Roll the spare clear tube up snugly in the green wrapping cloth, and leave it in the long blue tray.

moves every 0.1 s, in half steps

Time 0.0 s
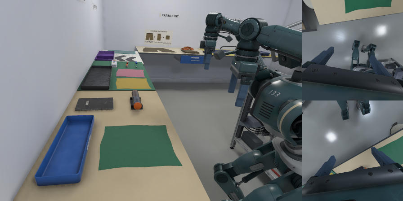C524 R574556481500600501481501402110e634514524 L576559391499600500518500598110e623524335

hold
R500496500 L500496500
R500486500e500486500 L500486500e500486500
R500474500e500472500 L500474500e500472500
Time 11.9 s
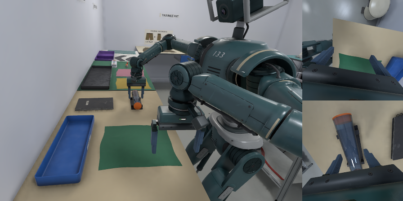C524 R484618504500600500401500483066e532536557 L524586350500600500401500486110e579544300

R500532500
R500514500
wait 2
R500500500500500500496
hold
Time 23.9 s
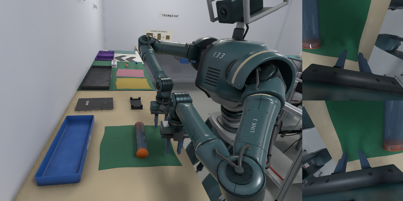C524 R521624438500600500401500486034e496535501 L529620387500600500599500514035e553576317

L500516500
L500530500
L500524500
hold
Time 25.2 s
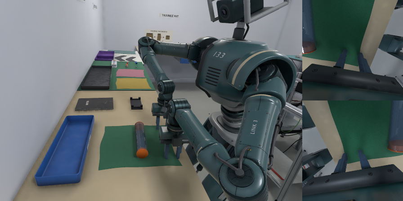C524 R523626439500600500401500486034e496537500 L529626387500600499599500514034e555578318

R500508500 L500506500
R500506500
hold
hold
R502506500500500498490 L502506500502500498490
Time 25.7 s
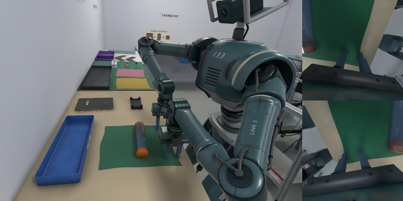C524 R523626439500600500401500486034e496537500 L529626387500600500599500514033e555578318

R506506502 L506506500
R510506502500500498490 L512504500500500500490
R512506502502500500490 L514506500
R512504502502500500490 L512506500500500500491
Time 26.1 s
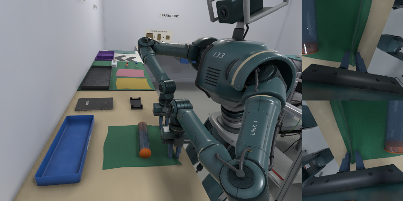C524 R525626439501600500401501486014e496538500 L531626387500600500599500514014e556578317

R512504502500500500492 L512506502
R512506502500500498493 L510506500500500500495
R510506502 L512506500
R512506502500500498495 L512506500
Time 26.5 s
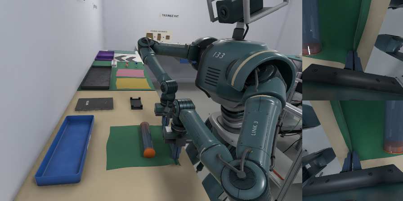C524 R527626439501600500401501486002e496538500 L532626388499600500599501514003e557579317

R512506502 L514506500
R516506504 L518506502
R524506504502500500500 L524506502
R530506505 L530506503500500496500
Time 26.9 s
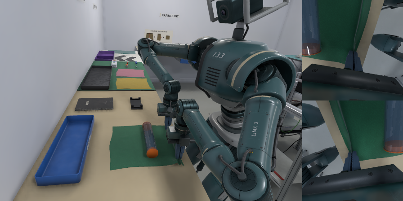C524 R531626439501600500401501486002e496539499 L536626388499600500599501514003e558580317

R532506505 L532506503502500494500
R526506504 L526504502
L514504500500500496500
hold
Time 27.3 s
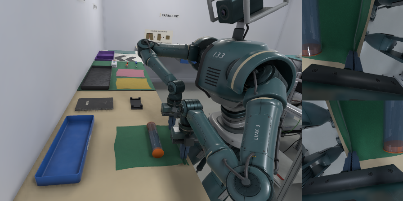C524 R535626440501600500401501486002e495540497 L540626389502600500599498513002e561583318

hold
Le518522508
R500504502 L500504500
R494492502 L494492498500500500500
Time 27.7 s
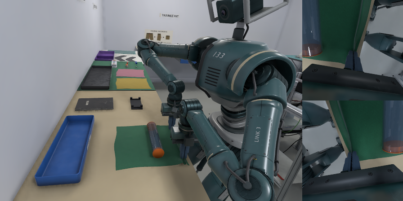C524 R535626440501600500401501486002e495540497 L540626389502600500599498513002e562585319

R484478500500500500500 L482478498500500502500
R472460495 L472462495
R464450495 L462454493500500504500
R454452493 L454456493
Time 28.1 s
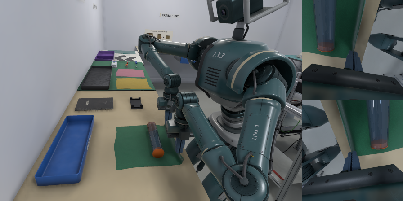C524 R528617439501600500401501486002e496534501 L534618388500600501599500514002e558583319

R448462493 L448462493498500502500
R440470493 L440472493
R438476491e506480516 L438478491
R438482491e504484510 L440484491e470470499
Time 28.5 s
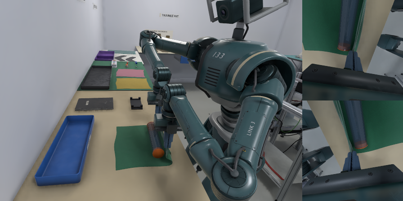C524 R516611438501600500401501486002e497529505 L521612386500600500599500514002e552580321

R442488491 L442488491e470464497
R446496493 L444496493
R450502493 L450504495
R454508495 L456508493
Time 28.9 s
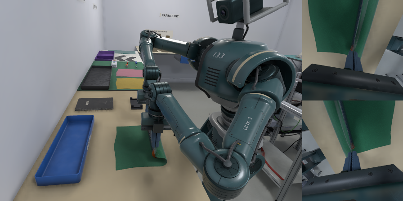C524 R504611436500600500401500486002e498529506 L510611385500600500599500514002e546576322

R462510495 L462512493
R470514495 L470514495
R478514498 L478514498
R488510500 L488508500
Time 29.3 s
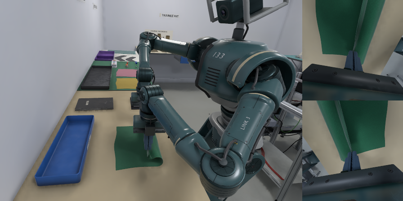C524 R499613435500600500401500486002e497531506 L505613384500600500599500514002e545576323

hold
R500500500 L500500500
hold
hold
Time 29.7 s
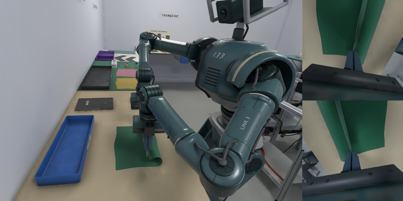C524 R498614435500600500401500486002e497531506 L504614384500600500599500514002e545576323

R500500500500500500514 L500500500500500500514
hold
hold
hold
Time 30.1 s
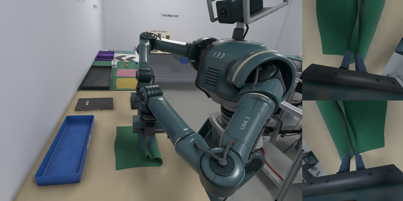C524 R498614435500600500401500486016e497531506 L504614384500600500599500514016e545576323

R500498498
R500486498 L498488500
R500474494496500500496 L498478504502500500496
R508478478482500498500 L504478520512500502500
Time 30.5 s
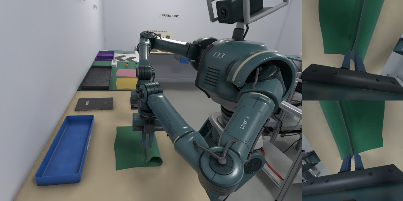C524 R498610434500600498401500486012e497530506 L504611384500600502599500514012e544575323

R521490462468500495500 L511486540526500502500
R531500449456500495500 L519494556538500505500
R535504443450500493500e507536540 L523500564546500505500
R535502445452500493500 L523502560544500505500
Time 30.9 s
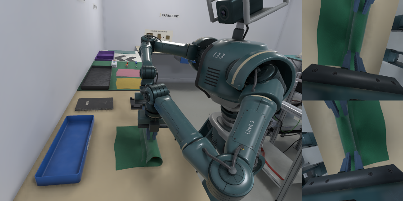C524 R505610423505594467401500486012e499535513 L508610396496596529599500513012e549579322

R531502451458500495500 L519504550536500505500
R521508466472500497500 L511508532522500502500
R510518484486500498500 L506516516510500500500
R504522494494500498500 L502520504
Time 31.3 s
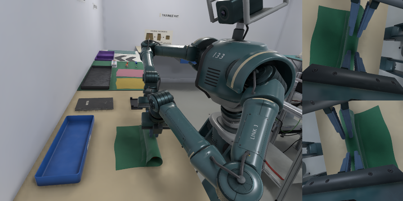C524 R509612417507587451401500486012e499542516 L510612402495591542599500513012e555583321

R500520498 L500520500
R500514500 L500512500
hold
hold
L500508500
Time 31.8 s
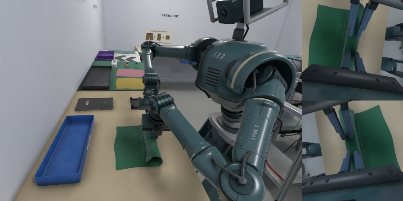C524 R509613417507586450401500486012e500544517 L510613402494591542599500514012e556583321

hold
R500506502
R500496502 L494508500
R500488502 L488508498
R508486500 L482508498
R518494502 L478508498
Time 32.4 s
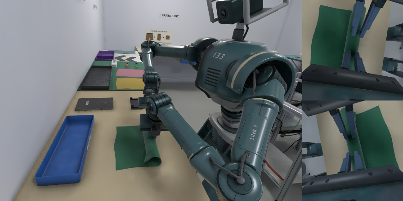C524 R510611417507586450401500486012e500543517 L508613402494590542599500513013e555584321

R510508500 L474508496
R494520500 L470508495
R476516498 L462508495
R464506495 L460508495
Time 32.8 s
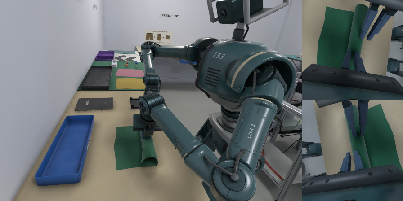C524 R509613417507586450401500486012e500545517 L501613401495590542599500513012e552583323

R458504495e498496494 L472500495
R458504495e496492490 L490490498
R458506495e496498490 L518488502e504494492
R458506495 L540494505
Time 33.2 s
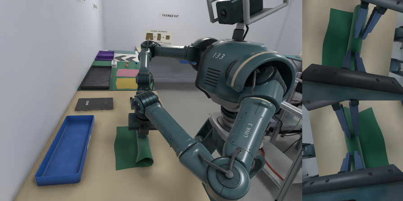C524 R501613416507586450401500486012e499544516 L500612401495591542599499513012e550583324

R458506495 L528508503
R458506495 L504520500
R456506495 L478516498500500500500
R460504495 L462506497
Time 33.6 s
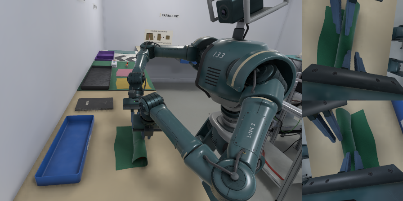C524 R492613415507586450401500486012e499545514 L501614401494591542599500513012e552583323

R472494497 L458506493
R488484498 L456508493
R516484502 L458510495
R538496505 L458510495
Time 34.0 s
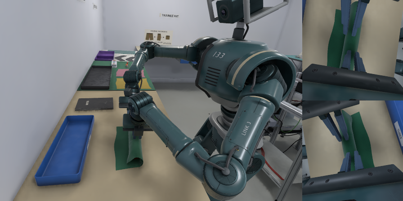C524 R490611414507587451401500486012e498544513 L493613400494590542599500513012e547582325

R528510505 L458510495
R502518500 L458510493
R478516498 L458508493
R464506495 L458508495
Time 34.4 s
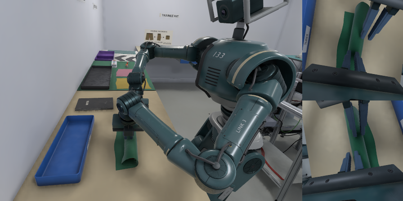C524 R492614415507587450401500486012e499545514 L484613398494590543599500513012e543581329

R458500493 L472498495498500500500
R458502493 L490490498
R458502495 L518488504
R460502495 L538494507
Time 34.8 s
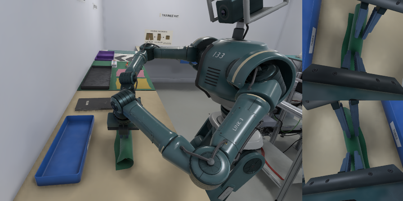C524 R483613413507587450401500486012e498547511 L482611398495591542599500513012e541580330

R460502493 L530510503
R458502493 L504518500
R458502493 L478516498
R460500495e496500482 L462506495
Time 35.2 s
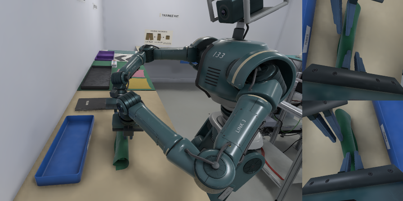C524 R474613412507587451401500486012e497548508 L484613398494591542599500513012e543581329

R470492495e498494490 L458508493
R488482498e498490496 L456510493
R518484502e502490512 L458510495
R538494505e504490520 L458510495
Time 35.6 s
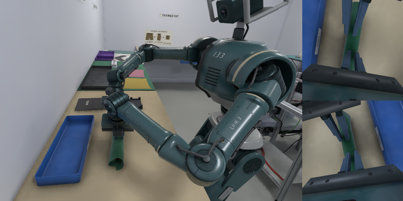C524 R472611412507587451401500486012e497547507 L475613397494590542599500513012e538580332

R528512505e502500510 L458510495
R502520500e500508498 L458510493
R478516498e498508490 L456510493
R464506495 L460508493498498500540
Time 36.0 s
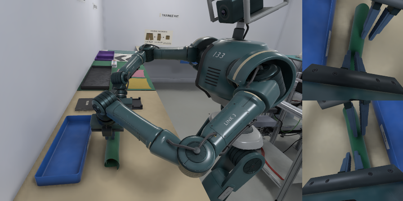C524 R474613412507587451401500486012e497547507 L466613396495590543599500513012e533578337

R458500493 L474496496498498500540
R458500493 L488484498498500500540
R458500495 L494484500500500502540
R460500495498500500500 L494492500500500502539
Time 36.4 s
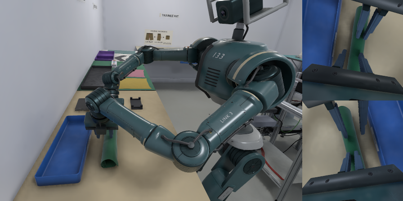C524 R465613411507587451401500486012e496549503 L463611395494591542599500514043e531576338

R460502493 L492500500
R462500493 L488500500
R474500498
hold
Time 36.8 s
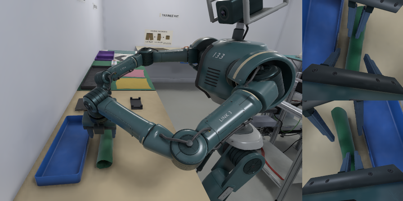C524 R458613410507586450401500486012e496551498 L461611395494591542599500514073e530576339

hold
hold
L504502512500498508500
L508504526498494516500
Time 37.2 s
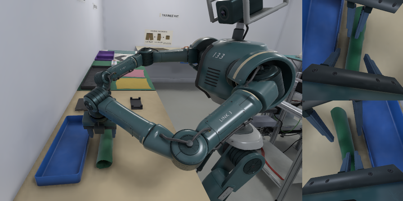C524 R458613410507586450401500486012e496551498 L461611396492591542599502514073e530576339

L509510534496492522500
L509518534498492524500
L506530524500496516500
L502542510
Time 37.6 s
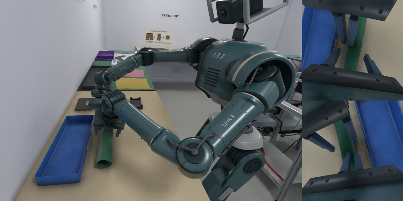C524 R458613410507586450401500486012e496551498 L462615402477589539597517519073e534581337

L498544502
L498536500
L500520500
L500508500
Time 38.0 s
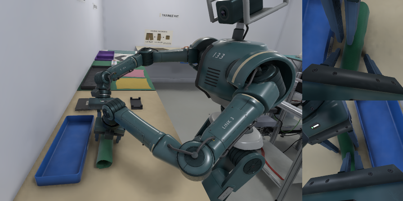C524 R458613410507586450401500486012e496551498 L462622403477589539597517519073e536583338

hold
L500500500500500500496
hold
L500500500500500500496
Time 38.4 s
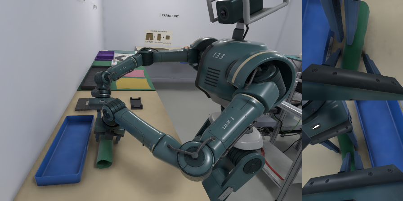C524 R458613410507586450401500486012e496551498 L462622403477589539597517519069e536583338

hold
L500500500500500500496
hold
L500500500500500500496
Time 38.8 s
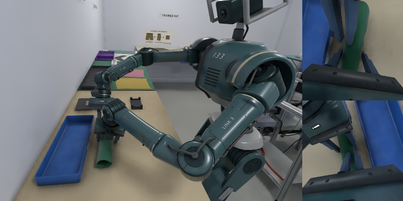C524 R458613410507586450401500486012e496551498 L462622403477589539597517519061e536583338

hold
L500500500500500500496
hold
L500500500500500500496
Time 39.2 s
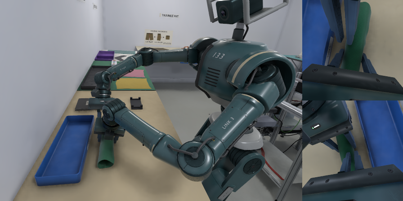C524 R458613410507587450401500486012e496551498 L462622403477589539597517519053e536583338

hold
L500500500500500500496
hold
L500500500500500500496
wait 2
R500486504
R500470510 L500496500
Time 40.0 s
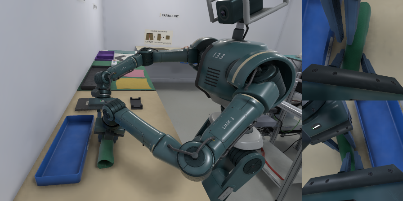C524 R458613410507587450401500486012e496551498 L462622403477589539597517519049e536583338

R498444520 L500484500
R501426532502500500500 L498468500
R517426548508498500500 L496446500
R537440563514500500500 L490430498
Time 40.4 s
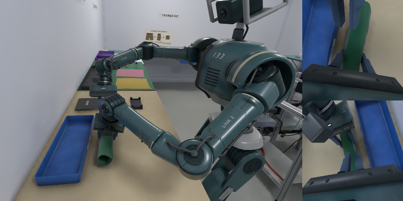C524 R459599417507588452401500486012e497543506 L462616403477589539597517519049e534581338

R553460573518500502500 L466434495498502502500
R561476575522500502500 L440454493498504504500
R565484577524500502500e523456556 L422476491498504506500
R567486577524500502500e525454550 L414492488500502506500
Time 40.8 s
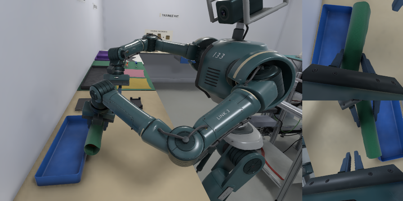C524 R471593432504594466401500487012e501533519 L451606401476589539597519516049e527574342

R567486575524500502500 L414498486500502506500
R563488571524500500500 L412500486498504506500
R547490555518498500500 L416504488498504508500
R529494537512498500500 L428510491
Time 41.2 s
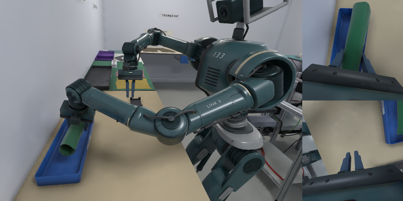C524 R483590447502598480401500486012e506527528 L434606399474588539597522513049e519567354

R514498516 L456520493498500504500
L482526496
R502500500 L496520496
hold
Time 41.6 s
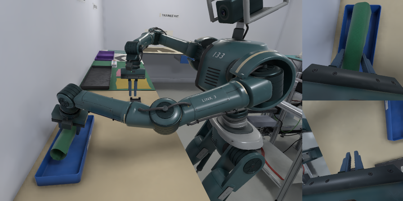C524 R485589449503598483401500486012e507526530 L428610398473588539596524513049e516565360

L500500500
hold
L500502500
L502512500
L502524500
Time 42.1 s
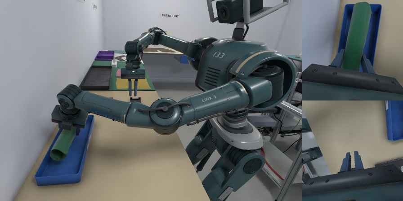C524 R485589449503598483401500486012e507526530 L428611398473588539596524513049e516565360

L500536500
L500540500
L502538500
L500530500500500500512
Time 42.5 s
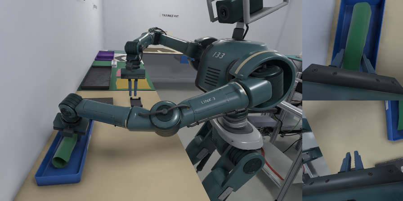C524 R485589449503598483401500486012e507526530 L428619398473588539596524513049e517568362

L500516502
hold
hold
hold
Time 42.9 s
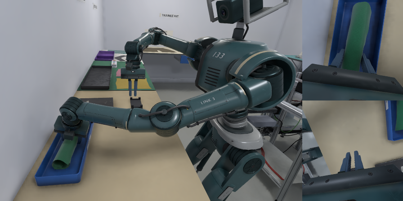C524 R485589449503598483401500486012e507526530 L428621398473588539596524513049e517568363

hold
hold
hold
hold
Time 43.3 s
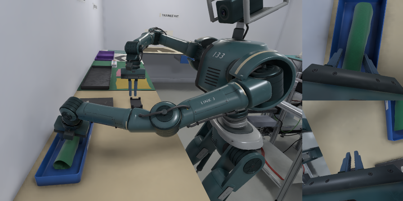C524 R485589449503598483401500486012e507526530 L428621398473588539596524513061e517568363

hold
hold
L504486492
L510470486
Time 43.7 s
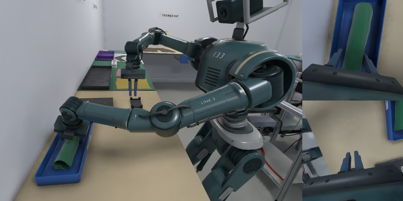C524 R485589449503598483401500486012e507526530 L429620398473588539596524513061e517568361

L516456478
L520448476
L533444471498500496500
L547444467496500490500
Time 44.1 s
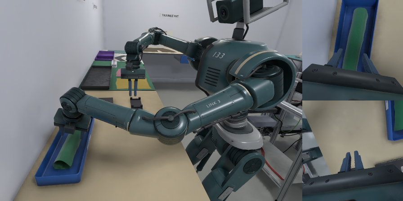C524 R485589449503598483401500486012e507526530 L433609393473589538596523513061e520568352

L565444463492498482500
L579444459488498476500
L587446458486498474500
L583450460486498474500
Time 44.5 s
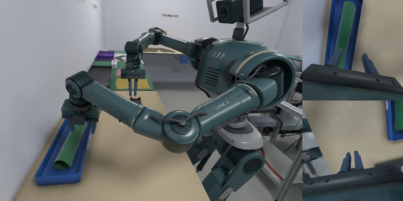C524 R485589449503598483401500486012e507526530 L448597384486594531599510514061e524564340

L565460469490500480500
L542472479494500486500
L522486490496500492500
L506496496498500496500
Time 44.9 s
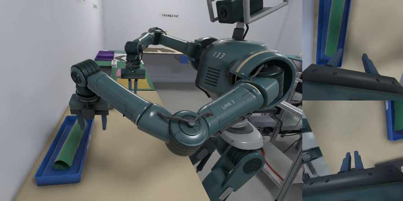C524 R485589449503598483401500486012e507526530 L458591379496597526599501514061e526561336

L500500500
hold
hold
hold
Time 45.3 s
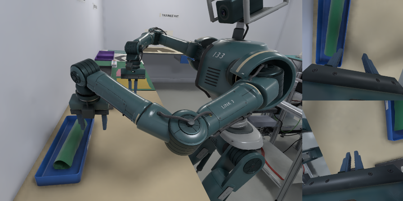C524 R485589449503598483401500486012e507526530 L459591379496597525599500514061e525561336

hold
hold
hold
hold
